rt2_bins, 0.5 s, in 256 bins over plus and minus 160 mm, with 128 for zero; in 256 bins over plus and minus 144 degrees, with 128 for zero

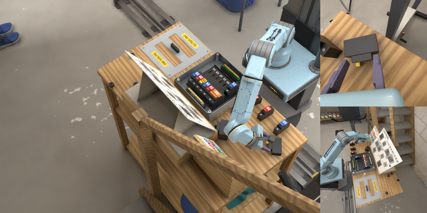R 508 393 31, -53 53 -67, 70 71 1, 54. Base. Camera 1255 812 1613, -27 -47 -84, -81 59 -6

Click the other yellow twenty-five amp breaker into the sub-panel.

0 124 128 121 128 128 128 63 128 128 128
